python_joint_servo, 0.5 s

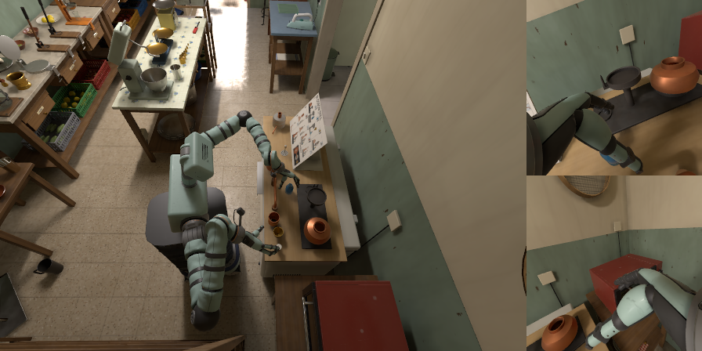R joints 20 100 52 143 -147 135 -93, 362 -321 366, 73 30 -61, 39 -92 2, 81, tips 13 -10 103, 18 89 104, 3 90 105. L joints 99 55 -78 110 79 -66 113, 546 12 138, -2 -43 -90, -100 4 0, 81, tips 13 10 103, 18 -89 104, 3 -90 105. Torso joints 194. Base. Camera 259 -603 1245, 12 53 -84, 98 -17 4
right.servo_j([0.358, 1.746, 0.911, 2.494, -2.563, 2.357, -1.632])
right.gripper.move(0.081)
right.move_thumb(0.013, -0.010, 0.103)
right.move_index(0.018, 0.089, 0.104)
right.move_middle(0.003, 0.090, 0.105)
left.servo_j([1.736, 0.955, -1.363, 1.920, 1.387, -1.145, 1.976])
left.gripper.move(0.081)
left.move_thumb(0.013, 0.010, 0.103)
left.move_index(0.018, -0.089, 0.104)
left.move_middle(0.003, -0.090, 0.105)
torso.move(0.194)
base.move(0.000, 0.000, 0.000)

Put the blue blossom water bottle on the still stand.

right.servo_j([0.358, 1.747, 0.910, 2.494, -2.562, 2.356, -1.630])
left.servo_j([1.731, 1.003, -1.348, 1.900, 1.441, -1.113, 1.864])
left.gripper.move(0.069)
left.move_thumb(0.013, 0.000, 0.104)
left.move_index(0.018, -0.079, 0.105)
left.move_middle(0.003, -0.079, 0.105)
